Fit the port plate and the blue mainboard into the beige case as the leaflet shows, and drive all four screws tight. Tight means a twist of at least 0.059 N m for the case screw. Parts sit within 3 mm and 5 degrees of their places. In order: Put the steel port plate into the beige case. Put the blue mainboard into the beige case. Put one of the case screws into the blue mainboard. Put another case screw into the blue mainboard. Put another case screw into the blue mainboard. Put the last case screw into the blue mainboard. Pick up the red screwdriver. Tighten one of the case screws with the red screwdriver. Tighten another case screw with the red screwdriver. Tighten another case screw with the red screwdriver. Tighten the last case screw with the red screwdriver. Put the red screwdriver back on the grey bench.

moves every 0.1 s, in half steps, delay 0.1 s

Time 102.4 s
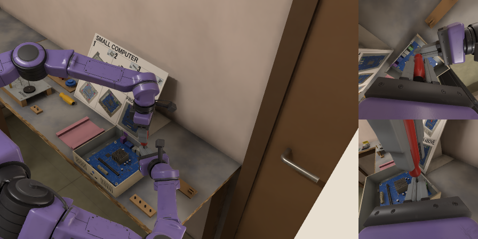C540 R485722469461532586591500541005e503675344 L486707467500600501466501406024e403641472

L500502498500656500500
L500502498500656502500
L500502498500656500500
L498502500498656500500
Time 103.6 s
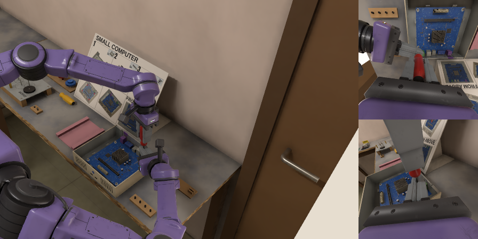C540 R485722469461532586591500542005e503675344 L486707467500600501441499581024e403641472

hold
hold
L498502500498500500515
L498502500498500500514
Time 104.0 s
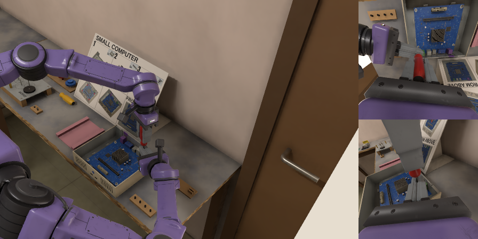C540 R485722469461532586591500542005e503675344 L486707467500600501443500582024e403641472

hold
hold
L500498500500494500500
L500498500500458500500
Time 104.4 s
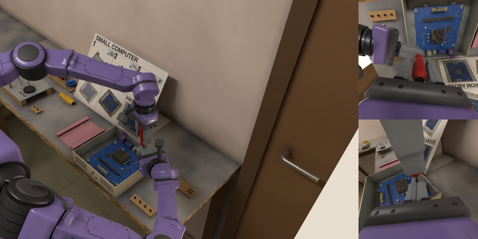C540 R485722469460531586591500542004e503675344 L486708467500600500443500582038e403641472

L500496500500412502500
L498496500500374502500
L498498500500354502500e500494496
L498498500500346500500
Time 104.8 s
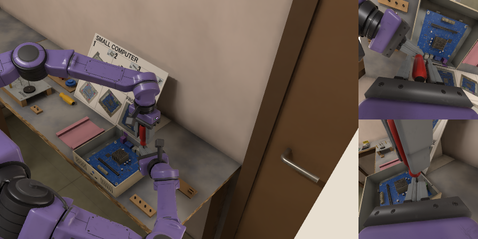C540 R485722469460531586591500542004e503675344 L486707467500600500413500550038e403641472

L500500500502344500500
L500500500500344500500
L500500500500344500500
L500498500500344500500
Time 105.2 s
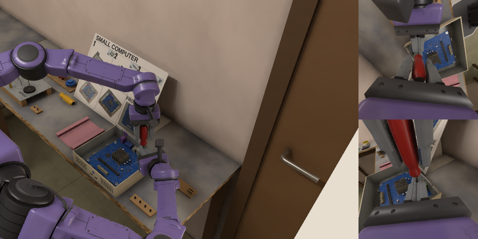C540 R485722469460531586591500542004e503675344 L486707467500600500408500460038e403640471

L498498500500344500500
L498498500500344500500
L498500500500344500500
L500500500500344502500
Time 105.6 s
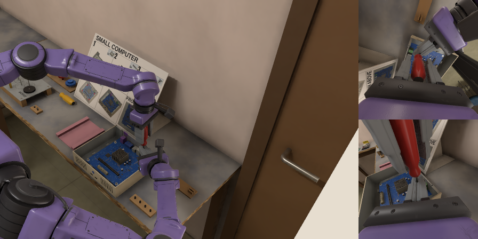C540 R485722469460531586591500542004e503675344 L486707467500600500469500405038e403640472

L500500500500344502500
L500500498500344502500
L500500500502344500500
L500500500502344500500
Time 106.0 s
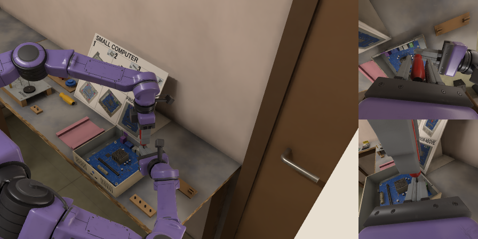C540 R485722469460531586591500542004e503675344 L486707467500600500540500408038e403641472

L498500500502344500500
L498498500500344500500
L498498500500344500500
L500498500500344500500
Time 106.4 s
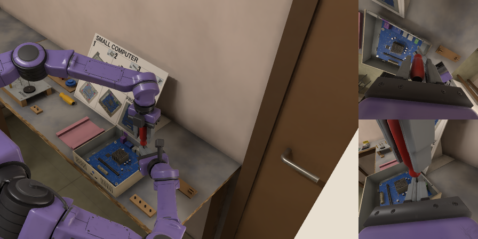C540 R485722469460531586591500542004e503675344 L486707467500600500595500468038e403641472

L500500498500344502500
L500500498500342502500
L498500500500346502500
L498500500500362500500
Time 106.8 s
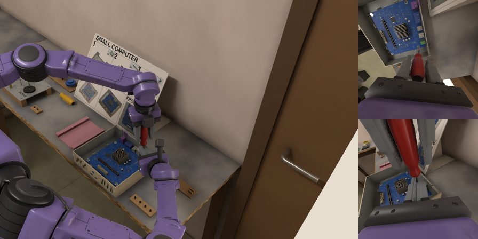C540 R485722469460531586591500542004e503675344 L486707467500600500582500558038e403642472

L498500500500388500500
L500500500500426500500
L500500500500460500474
hold
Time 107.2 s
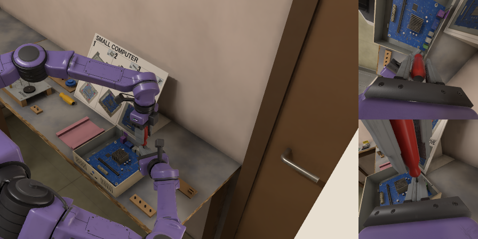C540 R485722469460531586591500542004e503675344 L486707467500600500544500590038e403643472

hold
hold
L498500500500504500500
L498500500500542500500
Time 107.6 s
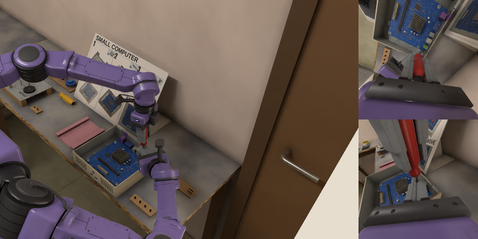C540 R485722469461531586591500542004e503675344 L486707467500600500542500591025e403643472

L498500500500588500500
L500500500500626500500
L500500500500646500500
L500500500500652500500
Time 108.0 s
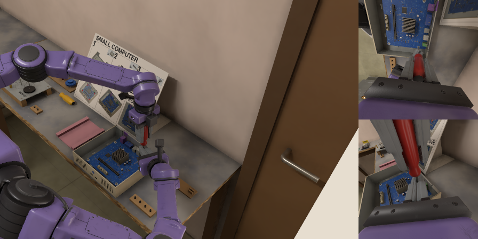C540 R485722469461532586591500542005e503675344 L486707467500600500577500564025e403642472

L498502500500656500500
L498502500500656500500
L498502500498656500500
L500502500498656500500
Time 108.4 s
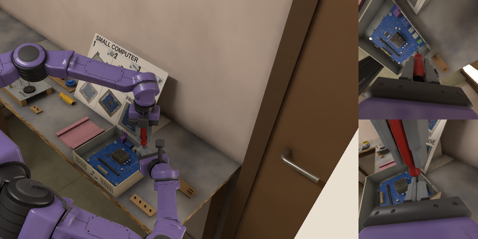C540 R485722469461532586591500541005e503675344 L486707467500600501599500487025e403642472

L500502498498656500500
L500502498500658500500
L498502498500658500500
L498502498498658500500
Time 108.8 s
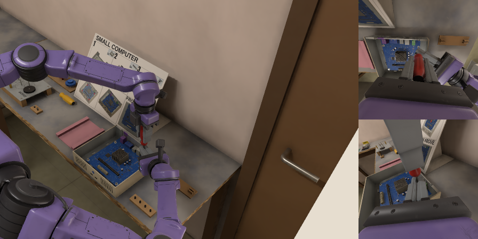C540 R486722469461531586591500541005e503675344 L486707467500600501557500418025e403642472

L498502500498656500500
L500502498498656500500
L500502498498656500500
L500502498500656502500
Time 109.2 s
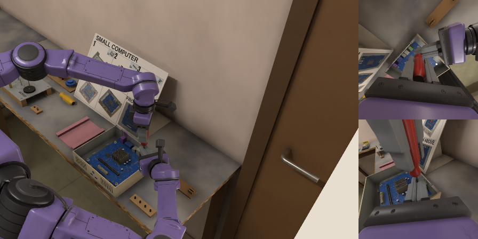C540 R486722469461531586591500541005e503675344 L486707468501600500477501403025e403641472

L498502498500656500500
L498502498500656500500
L498502500498648500500
L498502500498612502500
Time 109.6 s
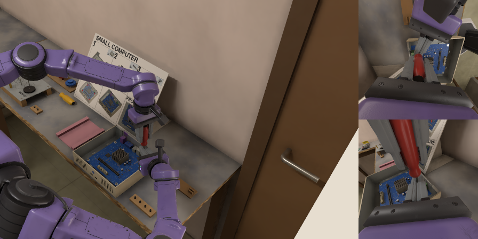C540 R485722469461532586591500541005e503675344 L486707467501600501413501451025e403641472

L498502500498568502500
L498502498
hold
hold
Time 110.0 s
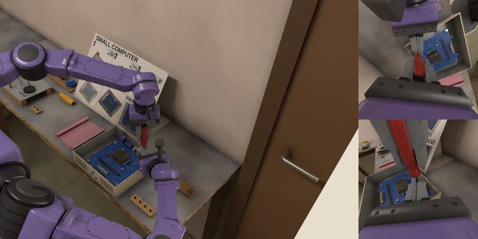C540 R485722469461532586591500542005e503675344 L486707468501600500401501487025e403641472

hold
R496500502500498500531 L498502498500496502500
L498500498500490502500
L498488498
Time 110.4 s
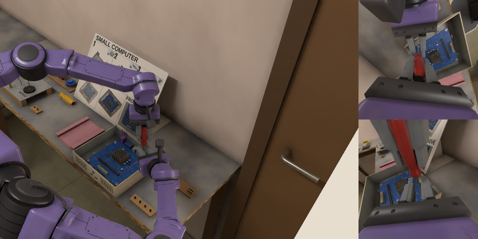C540 R485722469460531586591500542034e503675344 L486707467500600500401500488025e403641472

L498472500498484502500
R495498506 L492454503498452502500
R485498513 L483444510500410500500e483458512
R463498531e496520522 L463454527500374500500
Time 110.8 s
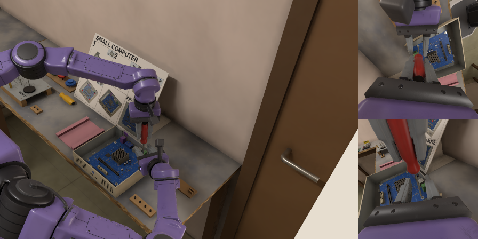C540 R485722470460531586591500542036e503675344 L486703467500600500404500474025e403640472

R441500551e494530540 L441472545502358500500
R425500565e495528556 L424486559500352500500
R417498574e497516570 L413494564500350502500
R412500576e498506580 L411498566500348502500
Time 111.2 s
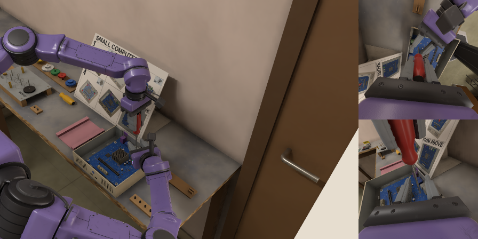C540 R476722477460532586591500543036e502678349 L477699474500600500447501415025e396633479

R413498574 L412498564500348502500
R415500572 L414500562500348502500
R421498567 L418500558500348502500
R437500554 L433506548500348502500
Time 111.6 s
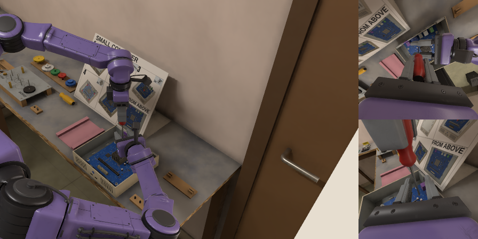C540 R463722489460531586591500542036e502679362 L464699484500600500525500403025e383630490

R456500538 L453514534500348502500
R476500520 L474524518500348502500
L489530507500348502500
R498500502 L498526502502350502500
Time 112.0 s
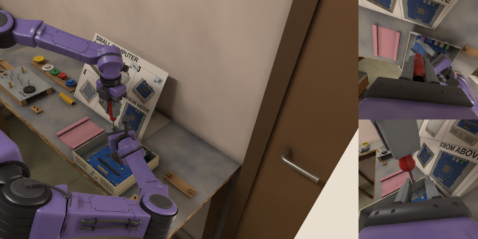C540 R456722495460532586591500542036e500678372 L456702489500600500592500460025e374631496

L500516502502350500500
L498506500502350500500
L498500500500356500500
L498498500500394500500
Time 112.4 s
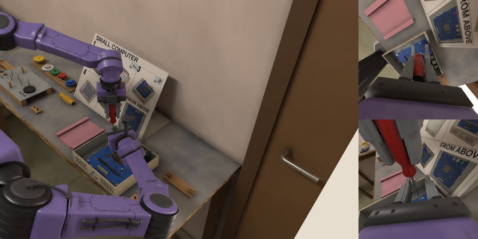C540 R456722495460532586591500542036e500677372 L456704489500600500596500529025e374632497

L500500500500438500500
L500500500500474500500
hold
hold
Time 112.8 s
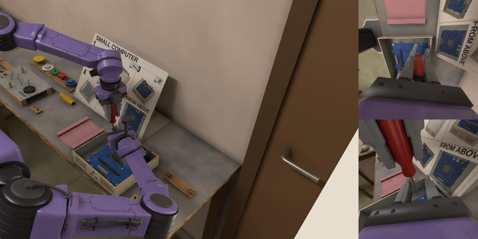C540 R456722495460532586591500542036e500677372 L456704489500600500579500561025e374633497

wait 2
L503504510500506500500
L504508522500512500500
L506514525500512500500
L504516518500510500500
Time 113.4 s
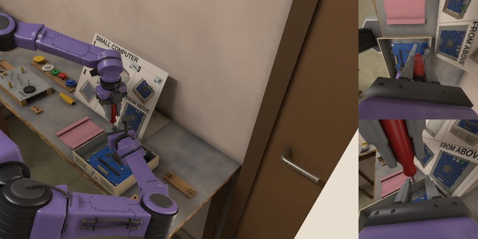C540 R456722495460531586591500542036e500677372 L456704490500600500580500560025e374633497

L501514512
L497508508
L495502508
hold
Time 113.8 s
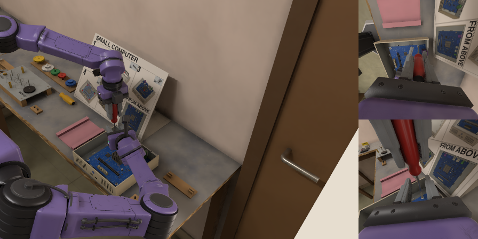C540 R456722495460532586591500542036e500677372 L457706493500600500582500557025e375635497

L498500502
L500500496
L503500492
L505500488
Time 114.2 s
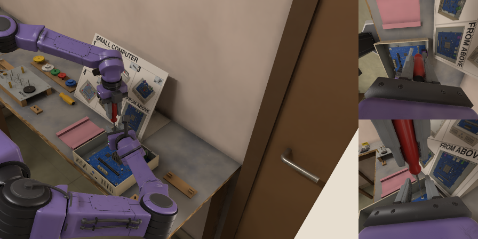C540 R456722495460532586591500542036e500677372 L456706493500600500582500557025e374635497

L503500494
L498500500
L495500506
L493500507
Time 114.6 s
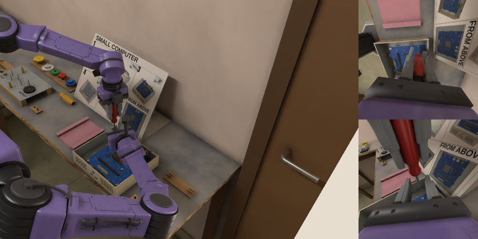C540 R456722495460532586591500542036e500677372 L457706493500600501583500556025e375634497

L498502504
L500504500
L502504498
hold
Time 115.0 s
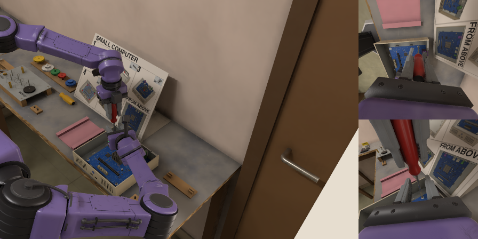C540 R455722495460532586591500542036e500677372 L456707493500600500583500556025e374635498

hold
hold
L500502500500546500500
L500502498500592500500
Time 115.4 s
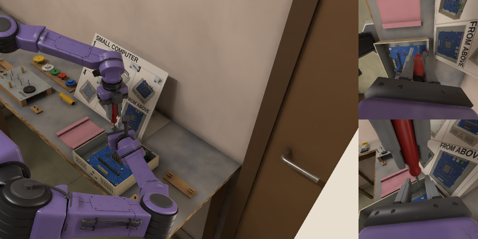C540 R455722495460531586591500542036e500677372 L457707493500600500583500556025e375635497

L500502498500632500500
L500502498500648500500
L500502498498654500500
L500502498498656500500
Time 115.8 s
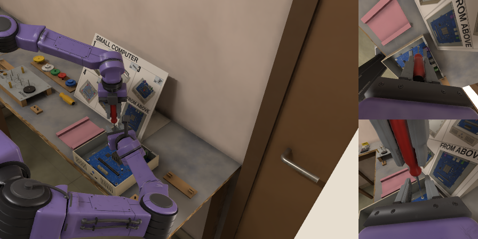C540 R456722495460531586591500542036e500677372 L457707493500600501600500494025e375634497

L500502498498656500500
L498502498498656500500
L498502498498656500500
L498502498498656500500
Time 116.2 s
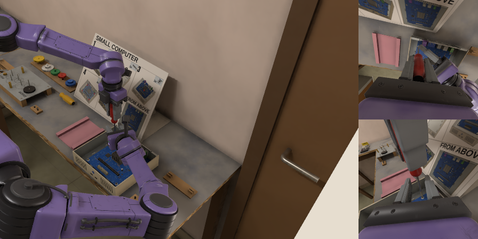C540 R455722495460532586591500542036e500677372 L457707493500600501563501422025e375633497

L498502498498656500500
L498502498498656500500
L498502498498656500500
L498502498498656502500
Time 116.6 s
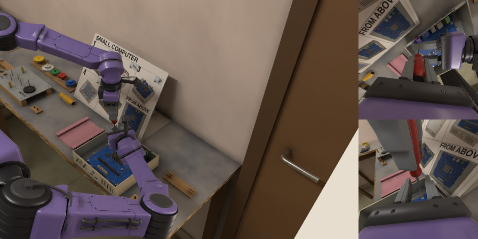C540 R455722495460532586591500542036e500677372 L457707493500600501484501401025e375632496

L498502500498656502500
L498502500498656502500
L498502500498656502500
R500500500500500500471 L498502500498656502500
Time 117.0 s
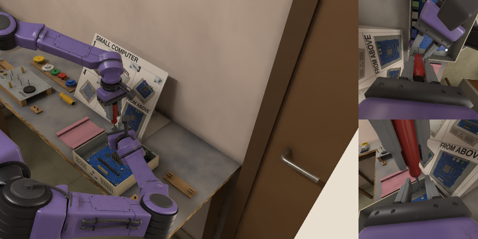C540 R456722495460531586591500542036e500677372 L457707493501600501416501445025e375632496

L498502500498656502500
L498502500500656502500
L498502500500658502500
L498502500500652502500
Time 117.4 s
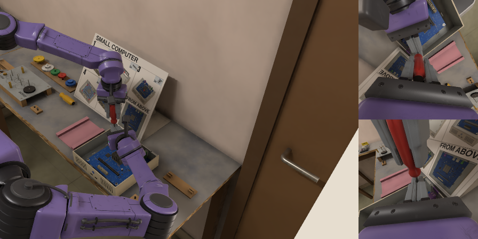C540 R456722495460532586591500542005e501677372 L457707493501600500403500526025e375631496

L498502502500626502500
L498502502500592502500
L498502502500554502500
hold
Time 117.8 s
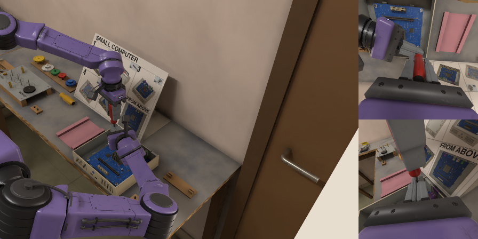C540 R456722495460532586591499542005e501677372 L457707493500600500439500579025e375631496

hold
hold
hold
hold
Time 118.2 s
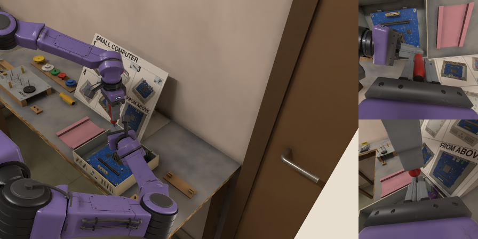C540 R456722495460532586591500542005e501677372 L457707493500600500445500584025e375631496

L498502500500498502514
L498502500500498502513
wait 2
L498502500500500500500
L500500500
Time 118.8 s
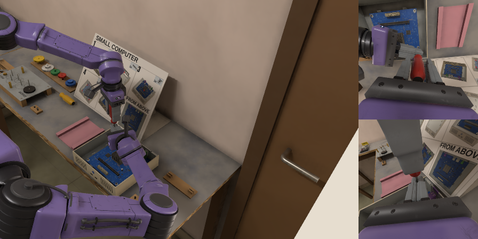C540 R456722495460532586591500542004e501677372 L456707493500600500445500583038e375631496

L500500500500476500500
L500498500500430500500
L500498500500386500500
L500498500500360500500
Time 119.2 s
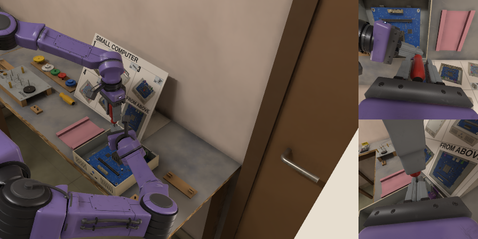C540 R456722495460532586591500542004e500677372 L456707493500600500431500572038e375631496

L500498500500350500500
L500498500500346500500
L500500500500344502500
L498500500500344502500
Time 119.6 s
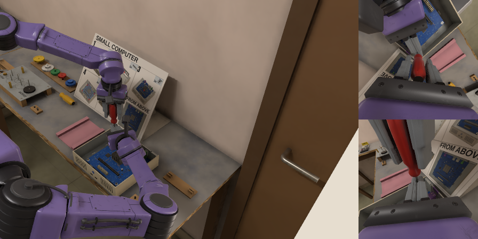C540 R456722495460532586591500542004e500677372 L456707493500600500400500501038e375632496

L498500500500344500500
L500500498502344500500
L500500498502344500500
L500500498500344500500
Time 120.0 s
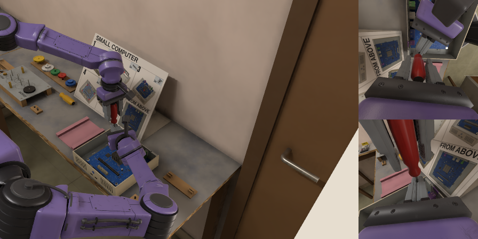C540 R456722495460532586591500542004e500677372 L456707493500600500432500427038e375632497

L500500500500344500500
L500498500500344500500
L500500500500342500500
L500500500500342500500
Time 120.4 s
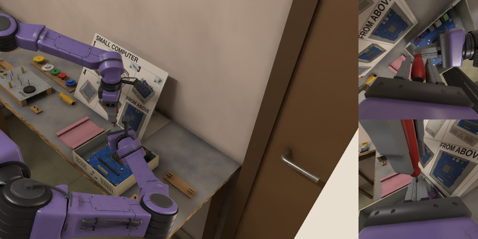C540 R456722495460532586591500542004e500677372 L456707493500600500509500400038e375633497

L498500500500344500500
L498500500500344502500
L498500500500344502500
L500500500500344502500
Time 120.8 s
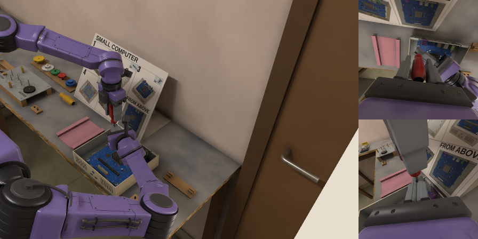C540 R456722495460532586591500542004e500677372 L456707493500600500580500440038e374634497

L500500500500344500500
L500498500502344500500
L500500500502344500500
L500500500500344502500
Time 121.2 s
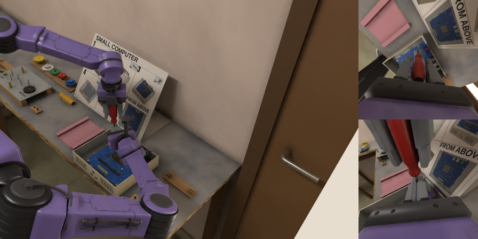C540 R456722495460532586591500542004e500677372 L456707493500600500598500519038e374635498

L500500500500346500500
L500500500500350500500
L500500500500376500500
L498500498500420500500
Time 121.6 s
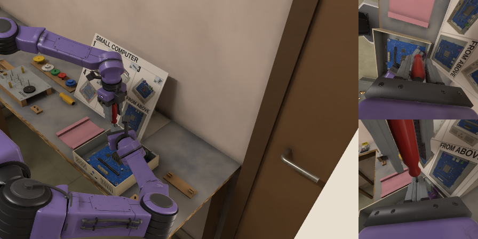C540 R456722495460532586591500542004e500677372 L456707493500600500546500589038e374637498

hold
hold
L500500500
hold
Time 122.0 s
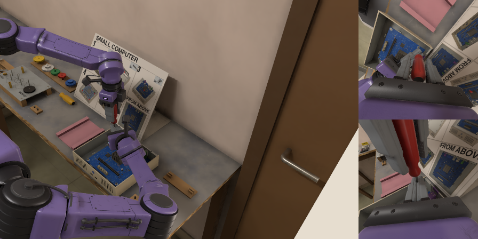C540 R456722495460532586591500542004e500677372 L456707493500600500530500595038e374637498

L500500500500500500474
hold
hold
hold
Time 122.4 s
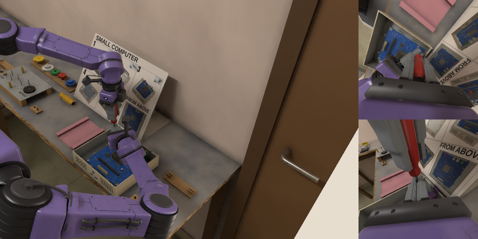C540 R456722495460532586591500542005e500677372 L456707493500600500530499595024e374637498

L500500500498524500500
L500500500498568500500
L500500500498612500500
L498500498500640500500
L498502498500652500500
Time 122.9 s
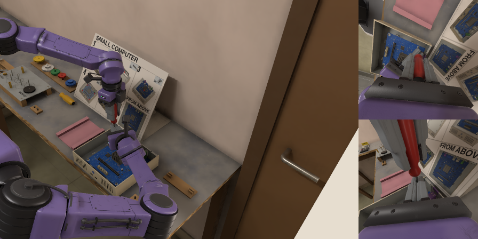C540 R456723495460532586591500542005e500677372 L456707493500600500554500584024e374637498

L498502498500656500500
L498502498500656500500
L498502498498656500500
L498502498500656502500
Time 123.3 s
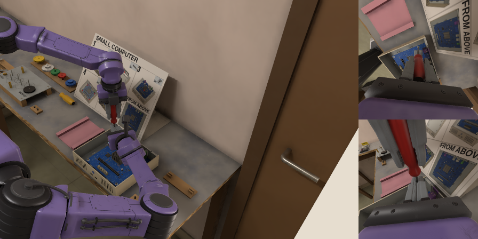C540 R456723495460532586591500542005e501677372 L456707493500600501598499518024e374636498

L500502498498656502500
L498502498500656502500
L498502500498656502500
R498498500 L498502500498656500500
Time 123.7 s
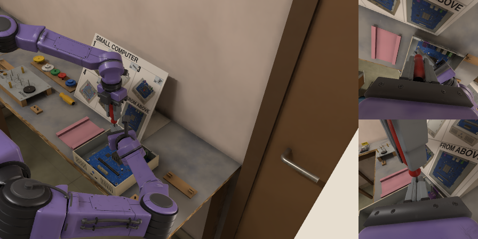C540 R456723495460532586591500542005e501677372 L457707493500600501580500440024e375634497

L498502500498656502500
L498502500498656502500
L498502500500656502500
L498502500500656500500
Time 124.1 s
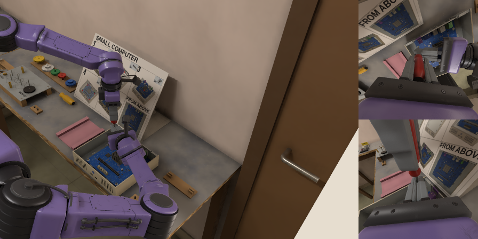C540 R456722495460532586591500542005e501677372 L457707493501600500498500400024e375633497

L498502500500656500500
L498502500500656500500
L498502500500658502500
L498502500500658502500
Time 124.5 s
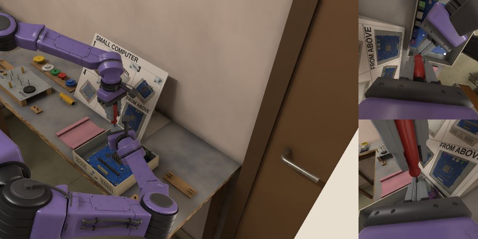C540 R456722495460532586591500542005e501677372 L457707493501600501425501434024e375633497

L498502500500656502500
L498502500500656502500
L498502500500656500500
L498502500498656500500
